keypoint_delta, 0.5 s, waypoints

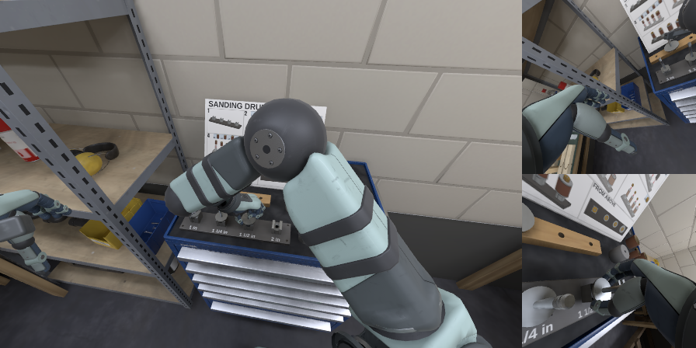R -34 490 336, 4 100 -8, 86 0 51, 37, tips 12 13 105, 20 63 105, 6 62 106, -8 36 47. L -317 276 156, 0 100 1, 39 1 -92, 81, tips 13 10 103, 18 -89 104, 3 -89 105, -11 -90 102. Base. Camera 548, 0 68 73, 100 0 0

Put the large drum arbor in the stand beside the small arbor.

R500509501512500508487500493t500511499i499496499m500494499r500501500 L500500500499500501499500501 B500500500
